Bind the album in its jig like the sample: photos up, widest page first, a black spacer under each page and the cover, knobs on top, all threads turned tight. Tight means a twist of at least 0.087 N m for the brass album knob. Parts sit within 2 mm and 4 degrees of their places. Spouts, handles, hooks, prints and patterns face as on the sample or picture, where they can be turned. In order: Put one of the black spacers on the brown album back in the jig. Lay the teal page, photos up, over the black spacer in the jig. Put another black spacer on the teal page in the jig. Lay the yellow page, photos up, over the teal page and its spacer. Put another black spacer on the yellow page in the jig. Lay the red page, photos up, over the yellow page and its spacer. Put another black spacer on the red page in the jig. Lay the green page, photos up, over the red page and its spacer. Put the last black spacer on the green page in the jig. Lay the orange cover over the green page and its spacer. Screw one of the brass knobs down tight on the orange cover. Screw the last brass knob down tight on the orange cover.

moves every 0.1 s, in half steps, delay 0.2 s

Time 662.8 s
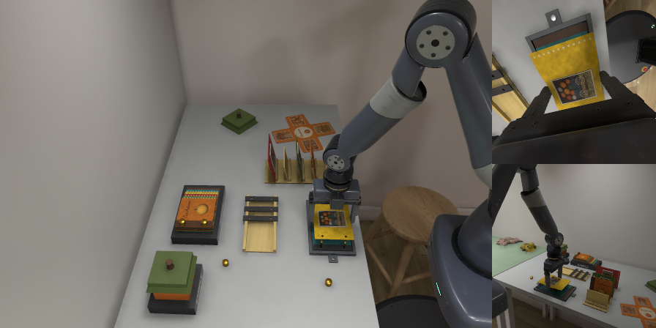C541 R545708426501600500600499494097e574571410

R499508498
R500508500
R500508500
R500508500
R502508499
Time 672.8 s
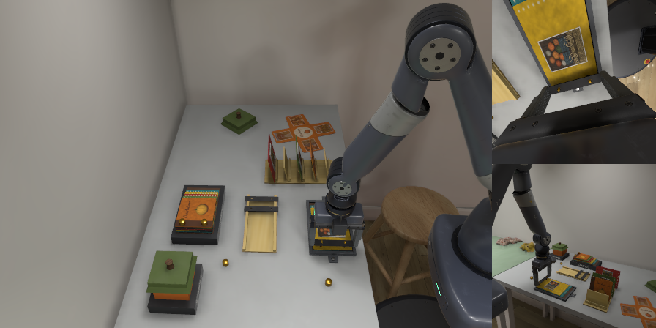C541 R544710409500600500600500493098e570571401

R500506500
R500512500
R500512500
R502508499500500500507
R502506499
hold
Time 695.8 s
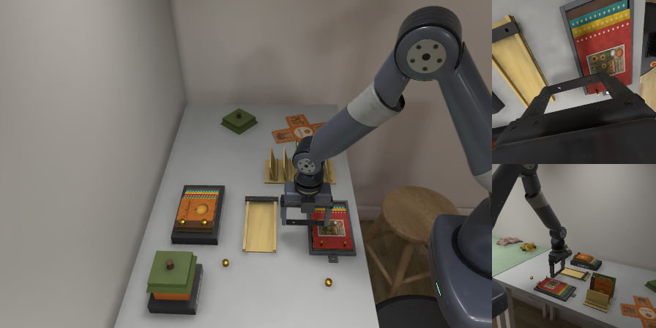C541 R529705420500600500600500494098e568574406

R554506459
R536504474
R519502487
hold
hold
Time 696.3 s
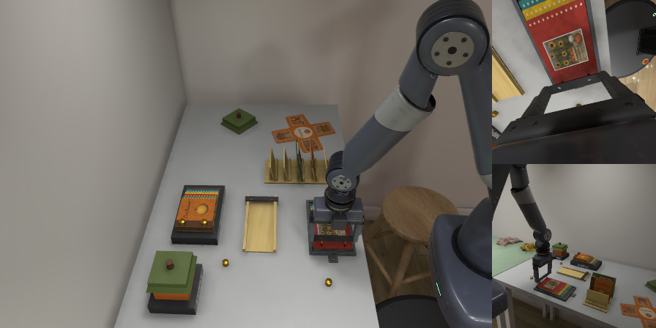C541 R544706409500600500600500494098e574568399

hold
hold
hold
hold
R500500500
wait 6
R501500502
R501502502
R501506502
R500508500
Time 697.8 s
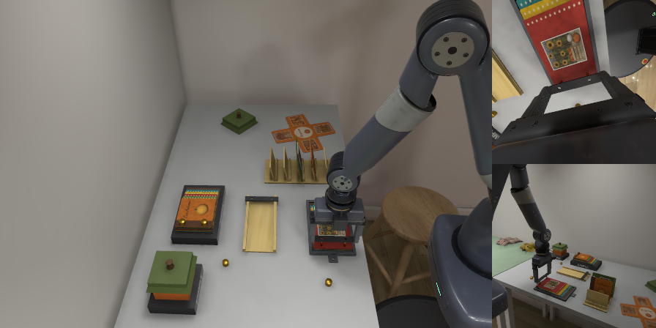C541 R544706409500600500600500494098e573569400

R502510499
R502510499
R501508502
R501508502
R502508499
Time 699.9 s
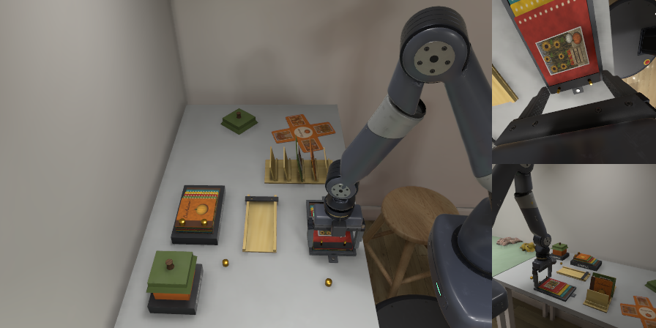C541 R544711409501600500600499494105e569572401

R496434527499500498460
R491420543499500496460
R489418556500500494460
R485428568500500494460
R483446575500500494460
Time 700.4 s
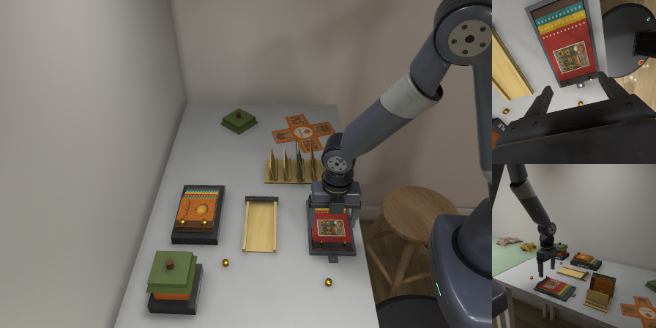C541 R542693418503600499600497494081e583564401

R481468588499500492460
R477488596499500492461
R475498603499500492500
R477502602502500493500
R477502602502500493500
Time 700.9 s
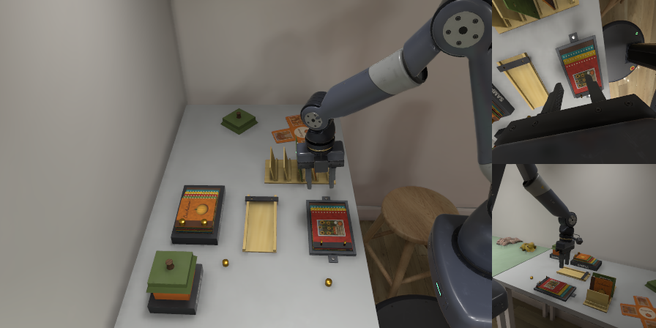C541 R536685442510599498599490494036e581567411

R475502603501500491500
R475502603501500491500
R476502600500500494500
R477502598500500494500
R479500591500500494500
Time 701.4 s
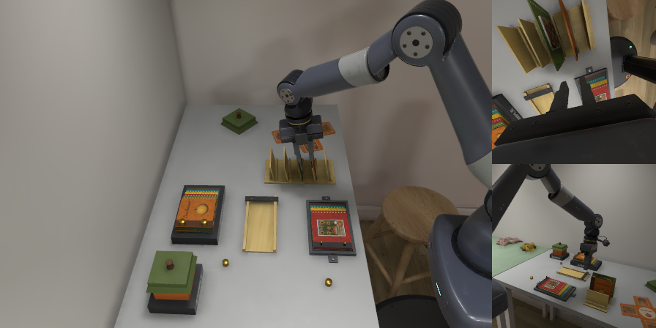C541 R529686470517598498598483494024e573580426

R485500568
R489500544501500497500
R496498520
hold
hold
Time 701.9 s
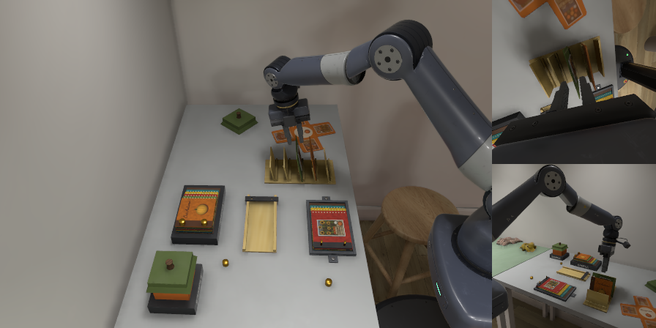C541 R526686486521598498598479494024e569592435

hold
hold
hold
hold
R501498497
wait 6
R504508499500498500492
R506518498
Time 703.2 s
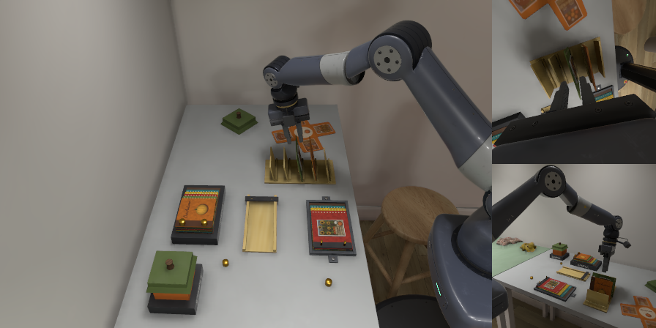C541 R526686486521598498598479494024e569591435

R508526499
R508526499501500502496
R508522499
R506514498
R502506499
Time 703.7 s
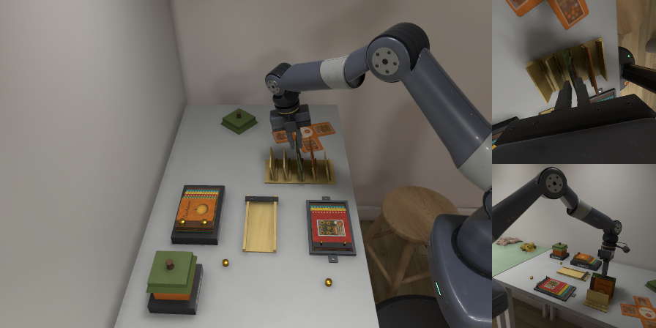C541 R527693486521598498598479494012e568593436

R502500499
R502498499502500499495
hold
R501498497500500500497
hold
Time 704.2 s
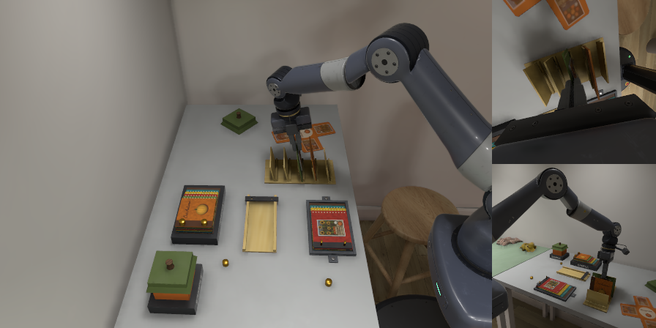C541 R527694486521598499598479494004e568593436

R502500499
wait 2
R499490498
R497482492
R496474474
R494470449
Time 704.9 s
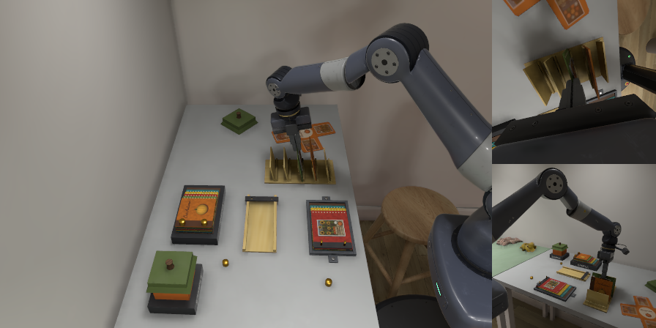C541 R527692485521598499598479494001e568592436

R495474420
R495480401
R499486395499500496500
R504490398499500492500
R515498405499500484500
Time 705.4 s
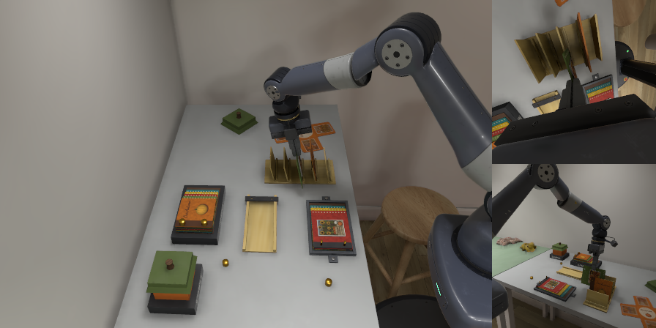C541 R525686467521598499598479494001e569582423

R528504417498500475500
R535510427498500467500
R538512431496502463500
R541512432496502461500
R539512434498500463500
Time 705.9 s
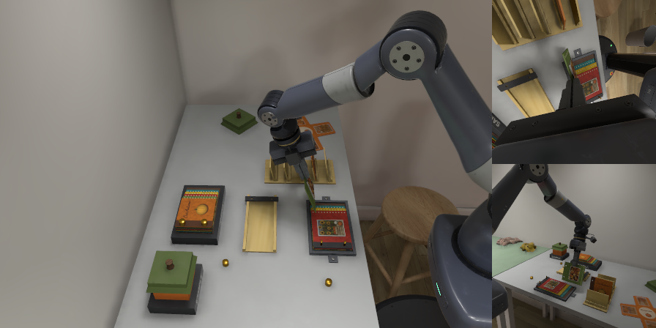C541 R531687443542591498591458495001e564581414

R537516439497500465500
R531522448497500472500
R521526468498500482500
R511528484499500490500
R504520494
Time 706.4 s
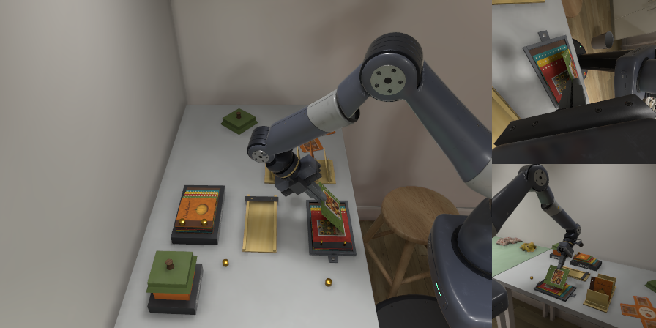C541 R540692428567574496574433496001e555589409

R501512497
R502504499500500500500
hold
hold
hold
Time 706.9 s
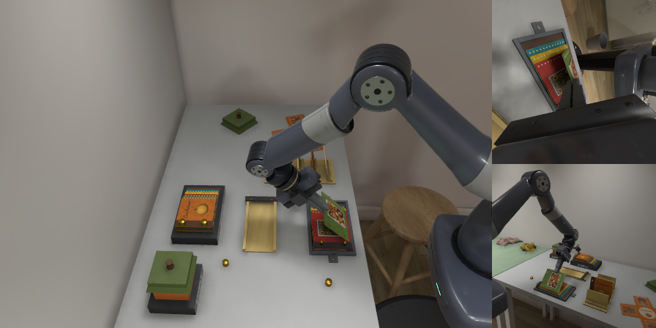C541 R541696426569572496572431496001e553591409

hold
R503500501
hold
R503498501
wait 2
R501500502500500500517
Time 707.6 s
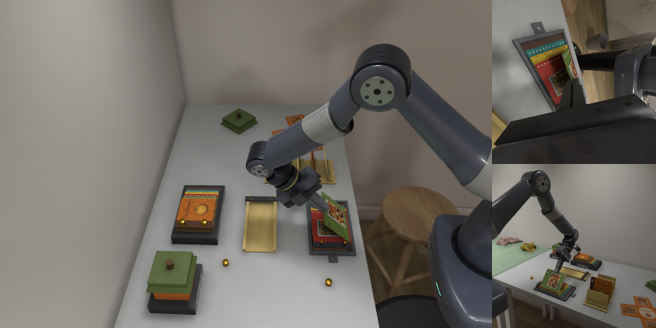C541 R541696427569572496572431496001e553591410

hold
R502500499
hold
hold
R500500500
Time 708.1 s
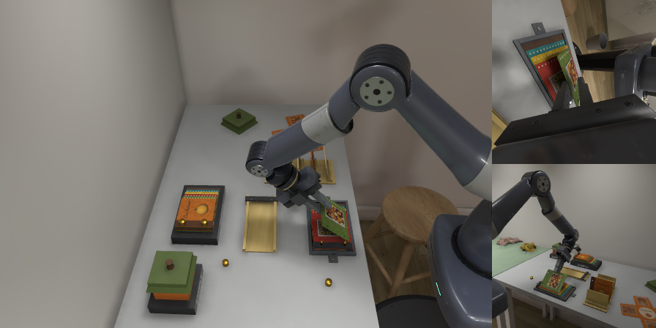C541 R541696427569572496572430496018e553591410

R498506501
R492518501
R487530500
R485536501
R488538502
R492534501
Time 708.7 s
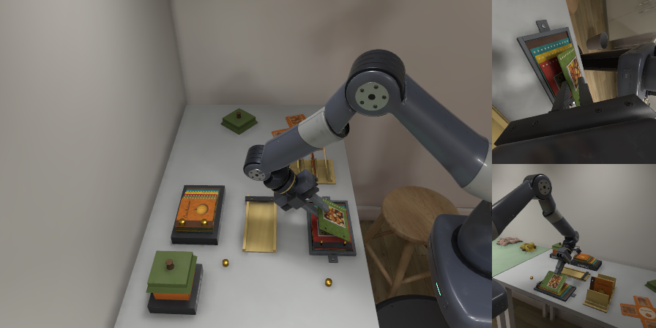C541 R538701427570572496572430496018e550597410

R494528500501500502500
R487520500501500510500
R484512501501500521540
R494498500502500531540
R509488501502500537540
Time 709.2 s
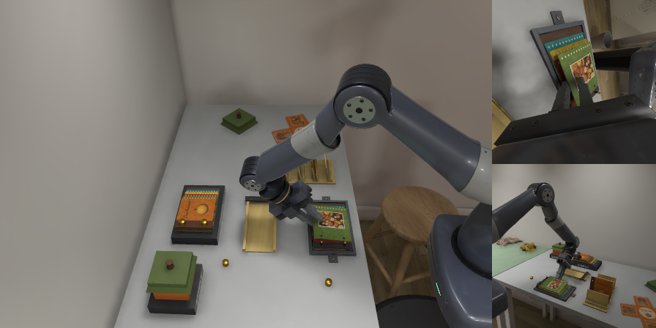C541 R535709427566575496575434496018e548600411

R519486500502500539540
R521490499502500539540
R521494499502500539540
R523498499500500540540
R523504499500500540540
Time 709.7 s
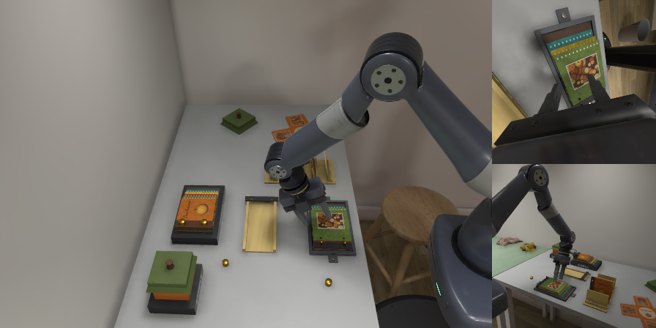C541 R538707427537593498593463494062e562581410

R521506499502500537533
R521506499504500530500
R519508500503500522500
R516506499501500515500
R513504500
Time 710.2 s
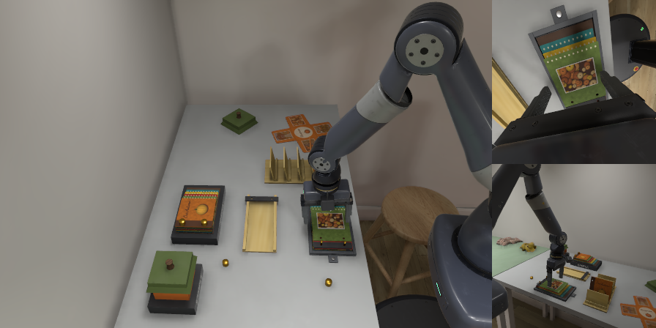C541 R543709426505600500600495494107e572573411

R508502499499500503500
hold
hold
hold
hold
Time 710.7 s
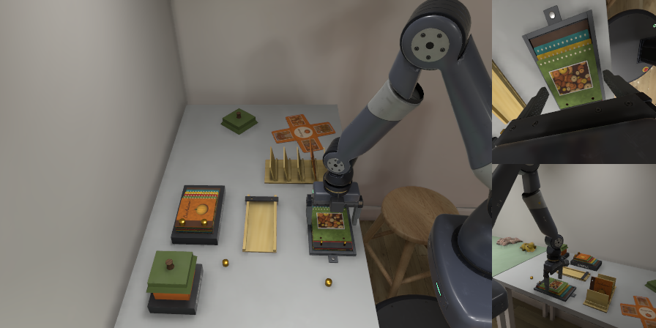C541 R545710426500600500600500494109e573573412

R500504500
R500510500500500500497
R500508500500500500496
R502504499
R502500499501500502497
hold
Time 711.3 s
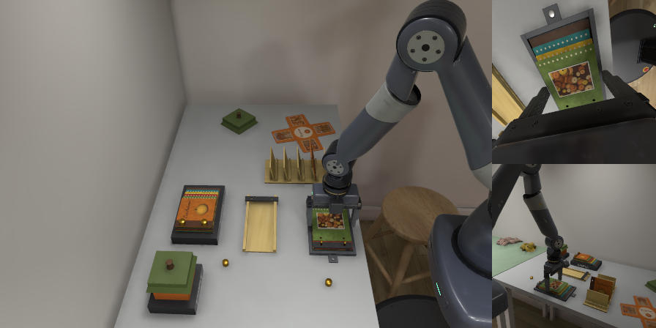C541 R545711426500600500600500494105e572574412

R501500502500500500497
R501500502
R500500500500500500497
hold
R502498499
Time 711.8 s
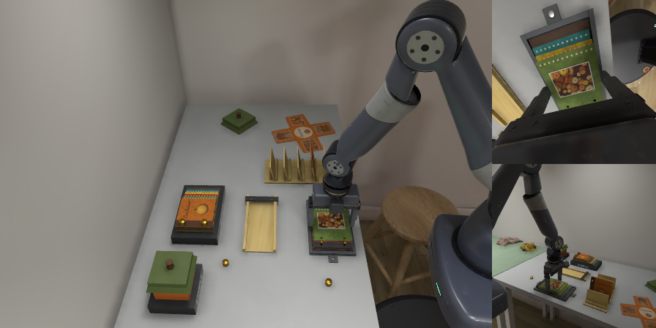C541 R545712426500600500600500494096e572574412

hold
hold
hold
hold
hold
hold
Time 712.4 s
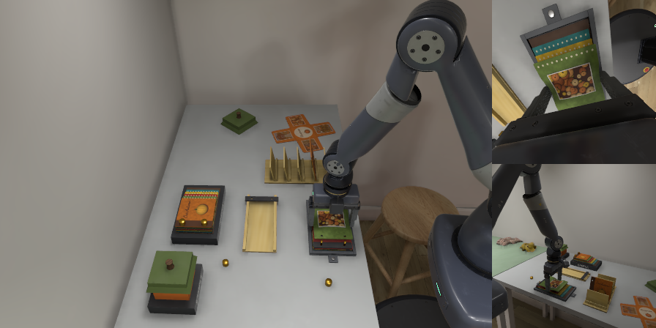C541 R545711426500600500600500494096e572574412

R500496500
R500492500
R501488497
R503486495
R500488487
R498492482
R498496482
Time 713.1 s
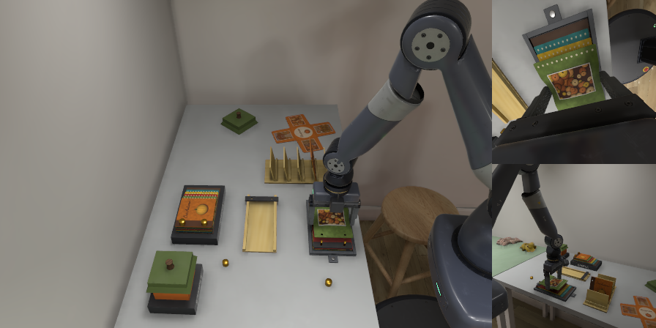C541 R545709426500600500600500494096e574572410

R499500484500502500500
R501504489
R500504494
R501504497
R502506499
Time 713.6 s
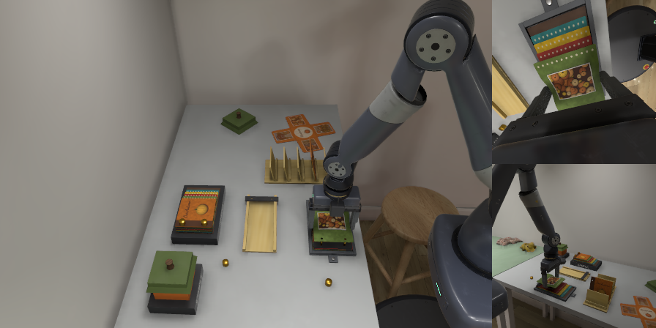C541 R545709422500600500600500493096e573572408

R502506499
R500506500
R500506500
R501506502
R503504501
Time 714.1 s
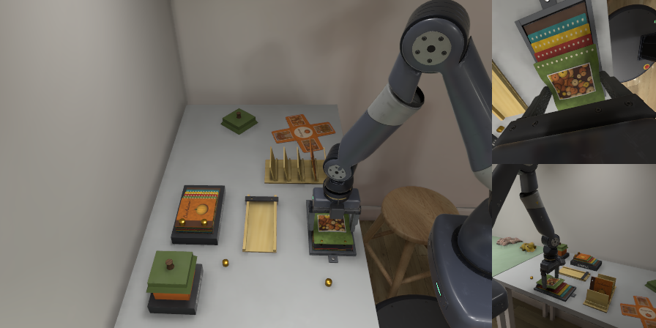C541 R545711421500600500600500493096e571573409

R502502499
hold
hold
hold
hold
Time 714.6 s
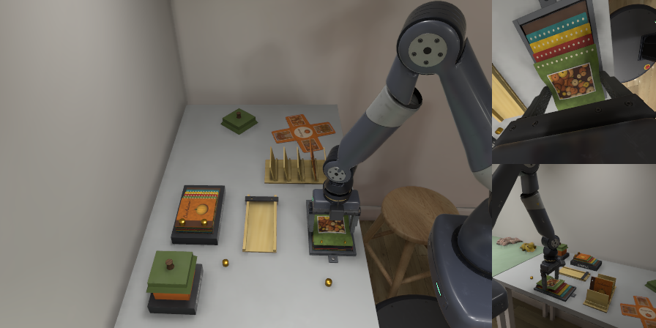C541 R545711421500600500600500493096e571573409

hold
hold
R500500500500500500509
hold
hold
R503498501
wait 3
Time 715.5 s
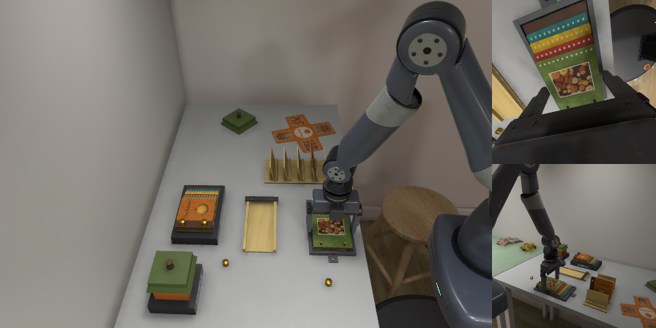C541 R545711422500600500600500493105e571573409

R500490500
R497478503
R481470513
R463468527
R440478543
R423490555
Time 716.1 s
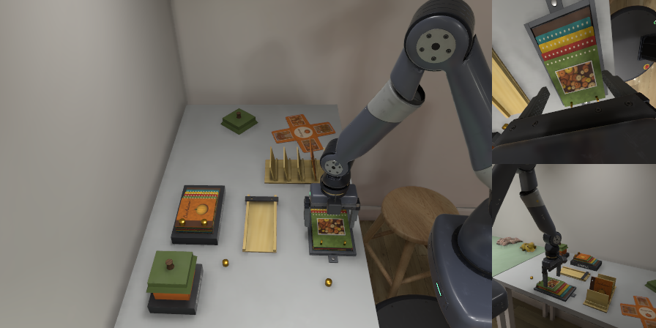C541 R540706424500600500600500493105e573571408

R413498562
R410500565
R411502563
R412504560
R416508559
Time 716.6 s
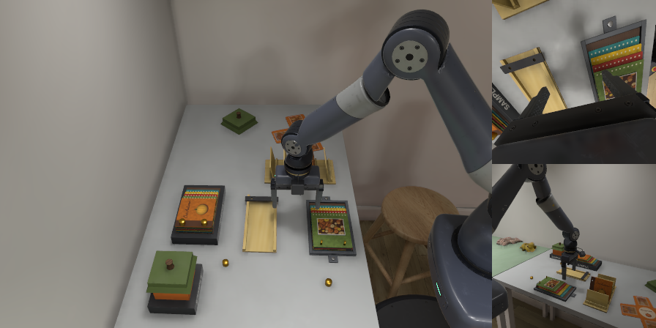C541 R518705441500600499600500493105e565581415

R423512555
R442510542501498502500
R463506527
R483500512
R495500504
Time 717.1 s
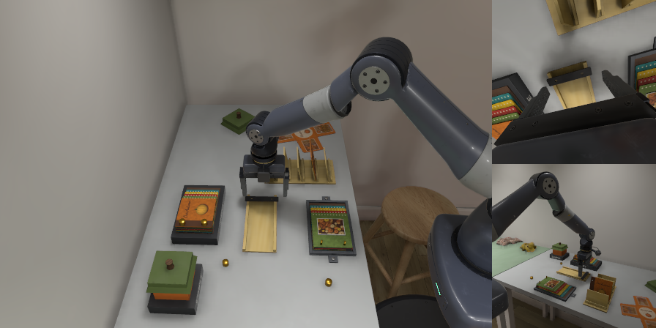C541 R500708453500600499600500494105e556595422

hold
hold
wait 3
R502506499
R504516499
R504524499
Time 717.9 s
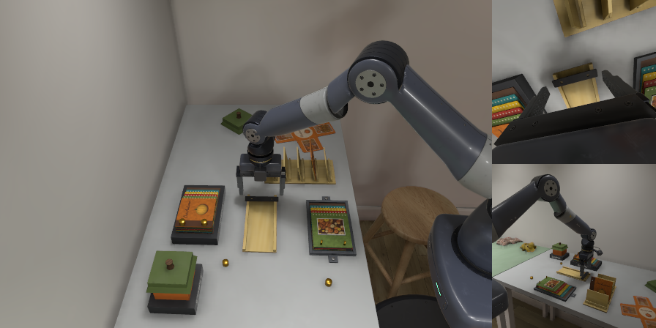C541 R499708454500600500600500494105e556596422

R502526499
R502520499
R502510499
R502504499
hold
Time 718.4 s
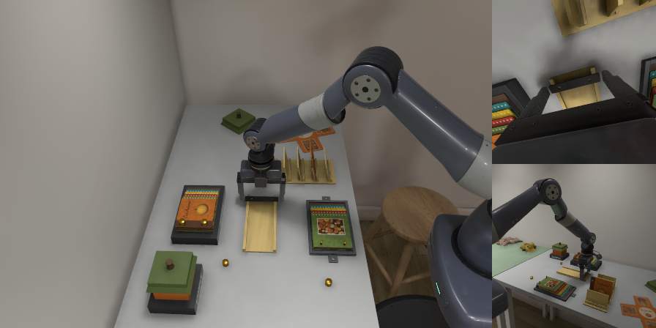C541 R499714454500600500600500494105e554599423

hold
R502498499502500499497
hold
R502498499500500500497
R502498499
R502498499500500500497
